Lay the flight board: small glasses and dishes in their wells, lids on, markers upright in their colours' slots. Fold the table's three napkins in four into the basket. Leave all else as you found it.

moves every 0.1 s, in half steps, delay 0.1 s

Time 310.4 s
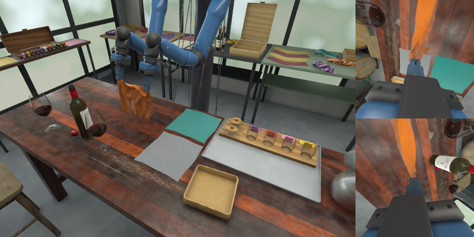C536 R421616503480594473444466425002e461597584 L463616471479594473556534575002e531597532

R505538506 L504538505
R507540510 L506540508
R508540511 L509540513
R512536516498500501500 L512536516498500501500
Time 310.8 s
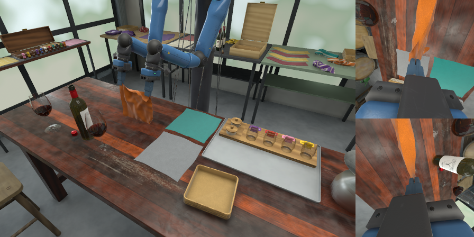C536 R422624504480594473444466425002e462599588 L464624473480594473556534576002e534599535

R515534521 L514534519
R517530523497500502500 L517530523497500502500
R518528524 L518528524
R519528526498500501500 L519528526498500501500
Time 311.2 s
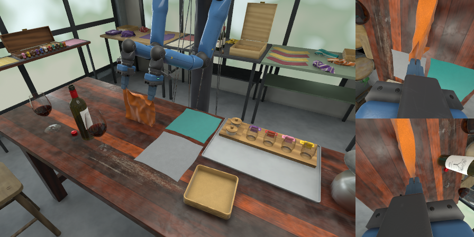C536 R425632508479593471444464425002e466602595 L466632477479593471556536575002e539602540

R519528526498500501500 L519528526498500501500
R519528526497500502500 L521528525497500502500
R519528523 L521528525
R519528523497500502500 L519528526497500502500
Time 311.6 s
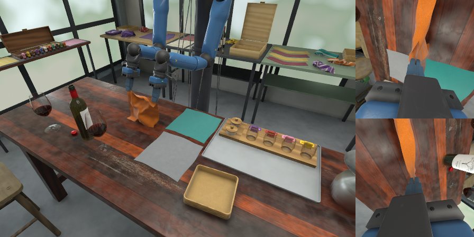C536 R429638513478593470445462426002e469605603 L471639482477593470555538574002e546605546

R519528526497500502500 L518528524
R519528526497500502500 L518528524497500502500
R518528524497500502500 L518528524497500502500
R518528524497500502500 L519528526497500502500
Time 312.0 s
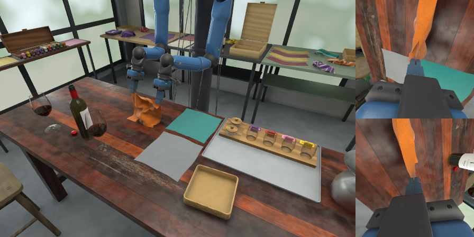C536 R433645519476592468445460427002e473606612 L475645488476592468555540574002e553606551

R518528524497500502500 L519528526497500502500
R519528526497500502500 L518528524498500504500
R519528526497500502500 L518528524498502504500
R518530524497500502500 L519530526497502502500
